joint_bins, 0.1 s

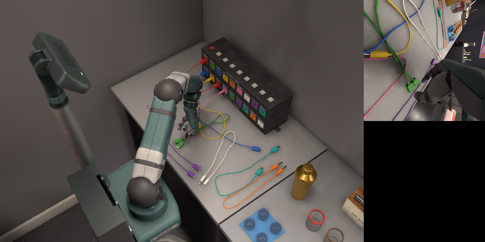R joints -40 54 83 81 116, 388 305 64, -56 24 -80, -4 -96 -26, 17, tips 15 24 124, 15 70 126, 6 44 74. Torso joints 697. Base. Camera -115 -640 1497, 29 55 -78, 84 -54 -6

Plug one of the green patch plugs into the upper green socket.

127 131 128 134 145 46 128 128 128 128 128 128 128 128 128 128 128 128 128
